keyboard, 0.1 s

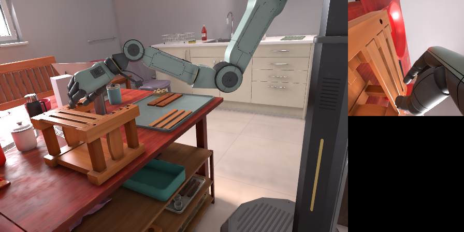R -350 237 800, -66 69 30, -53 -14 -84, 18, tips 20 30 148, 20 83 150, 8 52 88, -13 49 79. Base. Camera 469, -3 36 93, 100 9 0

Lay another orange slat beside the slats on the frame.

> d6 r5 w8 k1 e2
